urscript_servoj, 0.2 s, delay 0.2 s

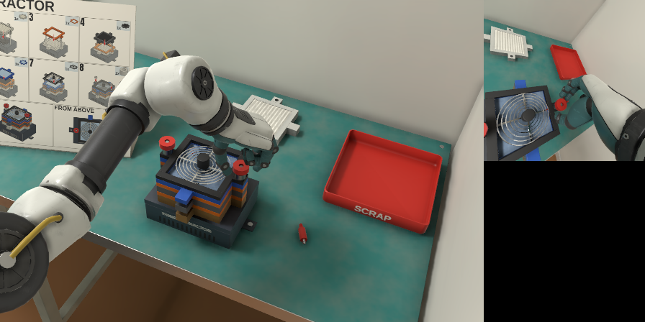R joints 5 41 94 15 -71 48, 450 -523 147, 1 1 -100, 73 -68 0, 35, tips 15 22 124, 24 72 125, 7 72 125, -10 41 65, -22 40 58. Torso joints 451. Base. Camera -125 -735 733, 68 25 -69, 39 -92 6
servoj([0.0797, 0.7222, 1.6436, 0.2606, -1.2472, 0.8439])
rq_move(162)
set_thumb([0.015, 0.022, 0.124])
set_index([0.024, 0.072, 0.125])
set_middle([0.007, 0.072, 0.125])
set_ring([-0.010, 0.041, 0.065])
set_little([-0.022, 0.040, 0.058])
set_torso([0.451])
set_base([0.000, 0.000, 0.0000])

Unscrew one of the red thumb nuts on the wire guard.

servoj([0.4128, 0.4358, 1.3151, -0.2499, -1.7047, 1.4523])
rq_move(187)
set_thumb([0.015, 0.026, 0.124])
set_index([0.024, 0.065, 0.125])
set_middle([0.007, 0.068, 0.125])
set_little([-0.021, 0.039, 0.059])
